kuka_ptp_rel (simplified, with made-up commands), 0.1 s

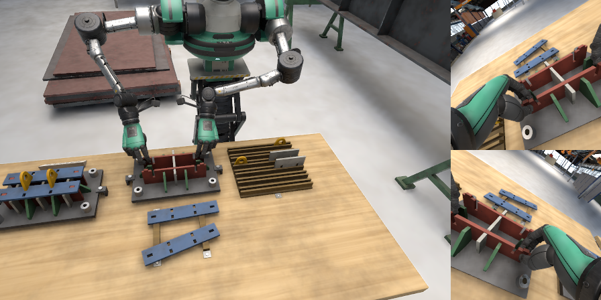R joints 72 86 -99 112 50 -26 52, 448 -350 79, 7 16 -98, 100 -1 7, 6, tips 15 37 125, 24 58 125, 4 58 126, -10 43 56, -22 42 51. L joints 74 5 -101 90 29 -71 103, 450 -152 80, 7 -18 -98, -100 1 -7, 7, tips 15 -35 124, 25 -56 126, 7 -56 125, -11 -43 56, -22 -42 51. Torso joints 374. Base. Camera 1193 -227 794, -71 17 -68, 19 98 4

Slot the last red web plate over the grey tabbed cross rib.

R: PTP_REL {A1 0.01, A2 -0.03, A3 0.01, A4 0.01, A5 -0.03, A6 -0.05, A7 0.04}
R: GRIP(13.3)
R: SET_thumb({thumb_x 0.0, thumb_y -2.8, thumb_z 0.0})
R: SET_index({index_x 0.0, index_y 2.4, index_z 0.0})
R: SET_middle({middle_x 0.7, middle_y 2.5, middle_z -0.2})
L: GRIP(13.1)
L: SET_thumb({thumb_x 0.0, thumb_y 2.8, thumb_z 0.0})
L: SET_index({index_x -0.5, index_y -3.6, index_z -0.1})
L: SET_middle({middle_x 0.1, middle_y -3.1, middle_z -0.1})
L: SET_ring({ring_x 0.1, ring_y 0.1, ring_z 1.6})
L: SET_little({little_x -0.4, little_y -0.5, little_z 1.0})
